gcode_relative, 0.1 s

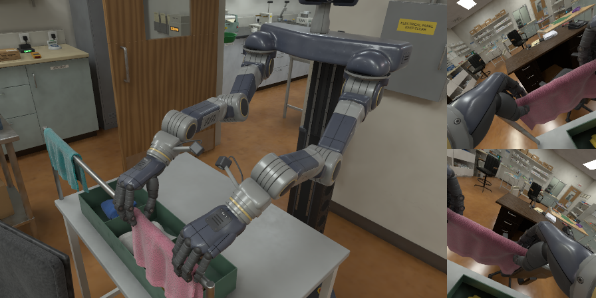R 794 74 305, 27 20 -94, 96 0 28, 19, tips 15 26 125, 21 60 126, 4 59 126, -13 59 123, -27 55 109. L 793 252 305, 27 -21 -94, -96 1 -28, 16, tips 15 -28 125, 22 -60 127, 4 -59 127, -13 -58 123, -28 -55 110. Base. Camera 1069 623 794, -62 -63 -46, -73 68 4

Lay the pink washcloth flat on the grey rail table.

T1 G91 G1 X0.0 Y0.0 Z0.0 A0.0 B0.0 C0.0 S3.8
T2 G91 G1 X0.2 Y0.1 Z1.0 A0.0 B0.0 C0.0 S1.5
